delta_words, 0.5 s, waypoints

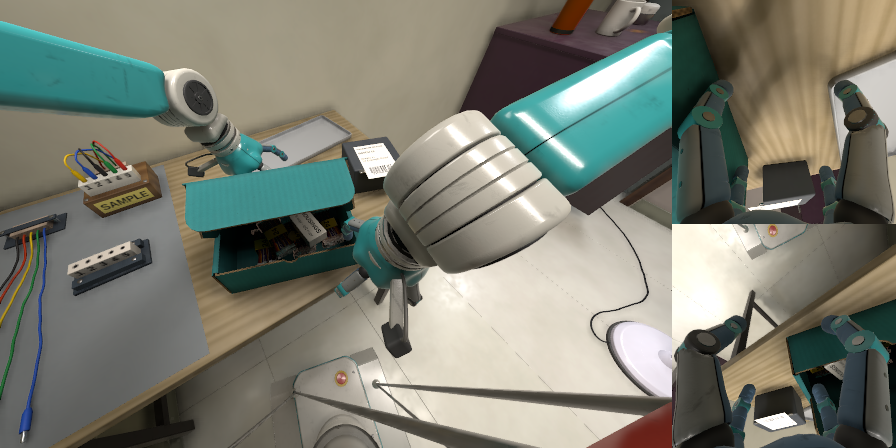R 54 300 149, -9 96 27, -62 -27 74, 100, tips 0 -56 123, 56 0 123, 0 57 123, -57 0 123. L -150 343 370, 29 93 23, -85 14 50, 126, tips 0 70 123, 70 0 123, 0 -70 123, -70 0 123. Base. Head -17 53. Camera 397, 0 80 60, 100 0 0

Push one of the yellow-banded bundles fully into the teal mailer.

R down 6 away 13 ccw 2 tipright 1 open 1t500500500i500500500m500500500r500500500 L right 0t500500500i500500500m500500500r500500500
